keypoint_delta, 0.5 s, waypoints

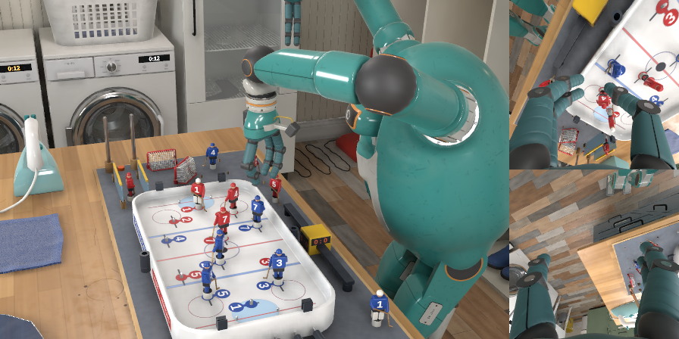R 102 405 1718, -1 100 0, 2 0 -100, 126, tips 0 -75 146, 12 74 147, -12 74 147. L 23 568 1174, 3 100 3, -59 4 -81, 29, tips 0 23 145, 12 -23 147, -12 -22 146. Base. Camera 718, 0 43 90, 100 -1 0

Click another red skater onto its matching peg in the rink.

R500500500 L530512624495499497504499502t500501500i500499500m500500500 B500500500
